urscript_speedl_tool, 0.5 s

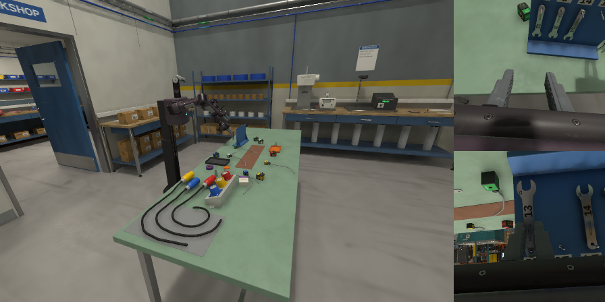R 36 517 1919, 70 61 -36, 46 0 89, 13. L -4 426 2182, 65 68 -33, -45 0 -89, 42. Base. Camera 652, -1 35 94, 100 4 0

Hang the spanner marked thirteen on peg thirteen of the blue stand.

speedl(in_tool([-0.021, -0.001, 0.032, 0.00, 0.00, 0.00]), a=5) # right
rq_move(255) # right
speedl(in_tool([0.000, 0.000, 0.000, 0.00, 0.00, 0.00]), a=5) # left
rq_move(158) # left
set_base([0.000, 0.000, 0.000])
